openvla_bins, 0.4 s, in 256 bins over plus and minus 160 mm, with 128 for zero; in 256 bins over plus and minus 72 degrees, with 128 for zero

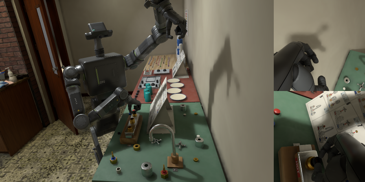R -13 159 1383, 11 93 36, 75 -31 59, 6, tips 18 32 107, 18 60 109, 6 45 63, -10 42 56, -22 42 51. L 186 -243 902, 11 93 36, -68 -20 71, 19, tips 17 -23 106, 17 -71 108, 6 -43 74, -10 -40 66, -22 -39 60. Base. Camera 747, -11 -92 -36

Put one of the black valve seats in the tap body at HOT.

128 132 130 128 128 128 0 128 128 128 128 128 128 128 128 128 128 128 128 128 128 128 128 128 128 128 128 128 50 128 128 128 128 128 128 128 128 128 128 128 128 128 128 128 128 128 128
